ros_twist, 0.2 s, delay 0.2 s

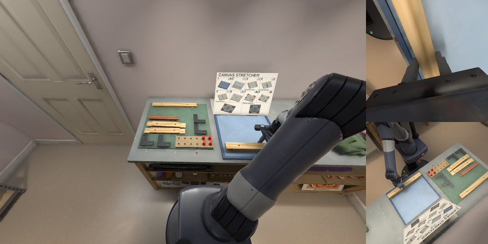R 381 -288 67, 1 1 -100, 100 1 1, 39. Base. Camera 18 154 682, 65 2 -76, 2 -100 0

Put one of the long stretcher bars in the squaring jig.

twist: {linear: {x: -0.003, y: -0.002, z: -0.006}, angular: {x: 0.00, y: 0.00, z: 0.00}}
gripper: {position: 0.000}
cmd_vel: {linear: {x: 0.000, y: 0.000}, angular: {z: 0.00}}
